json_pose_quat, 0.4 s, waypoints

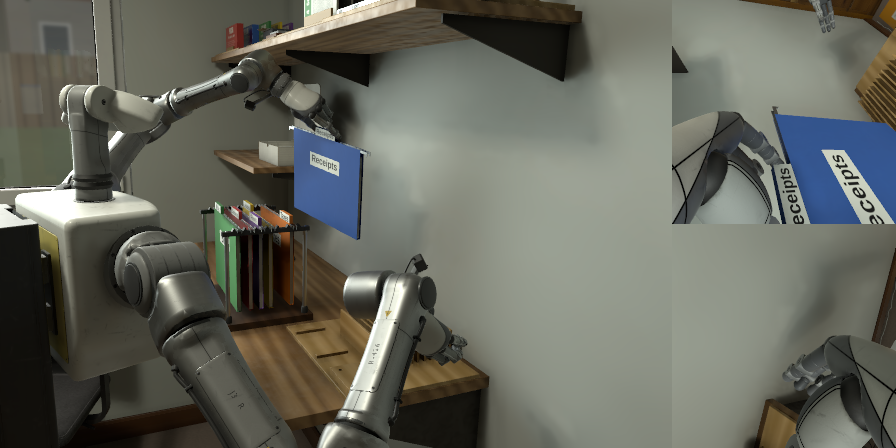R 539 -404 213, 85 49 -17, 23 -66 -71, 104, tips 9 -10 133, 25 112 135, 7 113 135, -11 113 131. L 679 94 538, 75 3 -66, 3 100 8, 54, tips 11 -3 134, 17 -97 136, 7 -48 67, -11 -47 60. Base. Camera -285 -1010 619, 66 72 -22, 74 -67 2
{"right": {"position": [0.539, -0.404, 0.213], "rotation": [0.397, -0.758, 0.111, -0.505], "gripper": 0.104, "thumb": [0.009, -0.010, 0.133], "index": [0.025, 0.112, 0.135], "middle": [0.007, 0.113, 0.135], "ring": [-0.011, 0.113, 0.131]}, "left": {"position": [0.679, 0.094, 0.538], "rotation": [0.411, 0.032, 0.910, 0.031], "gripper": 0.054, "thumb": [0.011, -0.003, 0.134], "index": [0.017, -0.097, 0.136], "middle": [0.007, -0.048, 0.067], "ring": [-0.011, -0.047, 0.060]}, "base": [0.000, 0.000, 0.000]}

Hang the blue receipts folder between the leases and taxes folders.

{"right": {"position": [0.539, -0.404, 0.214], "rotation": [0.397, -0.758, 0.112, -0.505]}, "left": {"position": [0.639, 0.225, 0.591], "rotation": [0.412, 0.027, 0.911, 0.026], "gripper": 0.038, "thumb": [0.012, -0.033, 0.132], "index": [0.019, -0.069, 0.134], "middle": [0.007, -0.048, 0.068], "ring": [-0.011, -0.046, 0.061]}}
